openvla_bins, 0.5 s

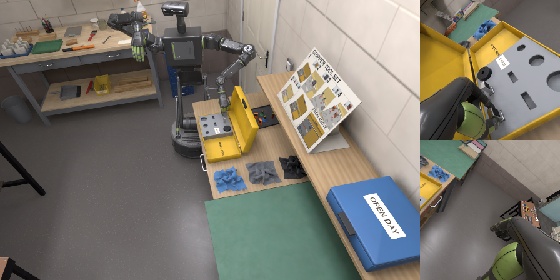R -424 -544 1763, 6 68 73, 0 73 -68, 96, tips 15 -12 123, 21 106 124, 4 106 125, -13 107 122, -28 104 102. L 91 -199 1988, 6 68 73, -21 -70 68, 6, tips 15 -31 124, 16 -59 126, 7 -45 63, -10 -43 56, -22 -42 51. Base. Camera 1397, -6 -68 -73

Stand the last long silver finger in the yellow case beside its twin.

128 128 128 128 128 128 255 128 128 128 128 128 128 128 128 128 128 128 128 128 128 128 128 129 129 128 128 128 25 127 142 131 126 114 132 128 128 128 128 128 128 128 128 128 128 128 128
